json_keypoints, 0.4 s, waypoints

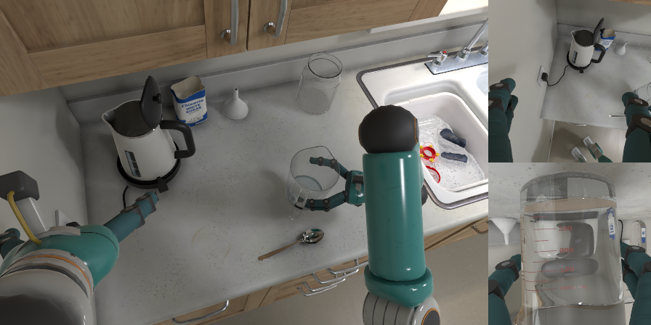R 304 -481 104, 94 21 -27, -22 98 0, 108, tips 0 -65 145, 12 60 147, -12 62 147. L 509 -73 509, 49 -42 -76, -64 -77 1, 126, tips 0 76 146, 12 -74 147, -12 -74 147. Camera 302 -31 882, 20 -46 -86, -88 -47 4
{"right": {"points": [191.0, -505.6, 136.5, 317.8, -543.3, 104.5, 290.0, -418.1, 104.0], "thumb": [0.0, -64.5, 145.4], "index": [11.5, 60.0, 146.9], "middle": [-11.5, 61.6, 146.8]}, "left": {"points": [449.7, -22.9, 600.5, 462.1, -129.0, 509.3, 555.6, -16.7, 508.4], "thumb": [0.0, 75.6, 145.6], "index": [11.5, -74.4, 147.2], "middle": [-11.5, -74.0, 146.9]}}

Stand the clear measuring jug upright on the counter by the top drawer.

{"right": {"points": [178.2, -513.4, 110.1, 303.2, -544.6, 78.0, 279.2, -433.5, 77.6], "thumb": [0.0, -34.4, 147.2], "index": [11.5, 33.5, 147.8], "middle": [-11.5, 34.9, 147.8]}, "left": {"points": [450.8, -22.4, 599.8, 463.2, -128.5, 508.6, 556.6, -16.2, 507.6], "thumb": [0.0, 75.5, 145.7], "index": [11.5, -74.3, 147.2], "middle": [-11.5, -73.4, 147.0]}}
